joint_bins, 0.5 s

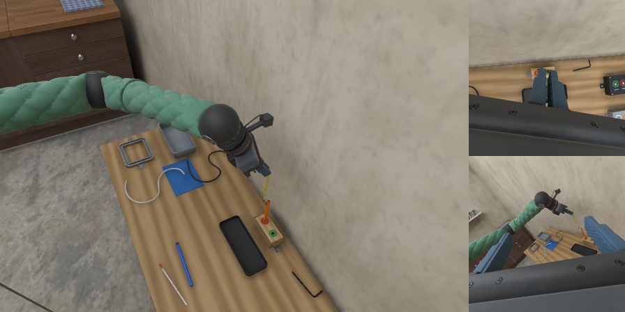R joints 15 36 36 141 -80 77 8, 509 -368 553, 61 79 -7, 75 -60 -28, 110. L joints 70 27 -66 104 -132 86 -130, 859 -15 317, 54 -17 -82, -30 -95 0, 5. Torso joints 757. Camera 520 -444 956, 34 58 -74, 88 -46 3

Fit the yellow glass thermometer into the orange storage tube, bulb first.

128 128 128 128 128 128 128 255 129 127 128 122 129 125 124 14 128
